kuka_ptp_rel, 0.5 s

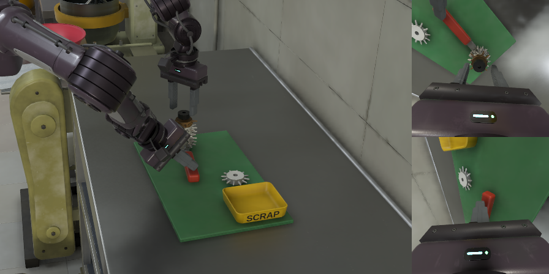R joints 78 52 -126 115 -1 -49 15, 501 -152 47, 70 13 -70, -69 -12 -72, 0. L joints 113 -3 -136 82 -45 29 -142, 514 -1 126, 0 1 -100, -64 76 0, 51. Torso joints 745. Base. Camera 154 -1512 872, 24 85 -47, 97 -25 3

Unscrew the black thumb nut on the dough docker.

R: PTP_REL {A1 -3.44, A2 0.35, A3 2.45, A4 -1.45, A5 1.61, A6 0.85, A7 -3.08}
L: PTP_REL {A1 -3.04, A2 -0.09, A3 0.41, A4 -2.10, A5 -0.99, A6 -1.52, A7 -1.55}
L: GRIP(44.0)
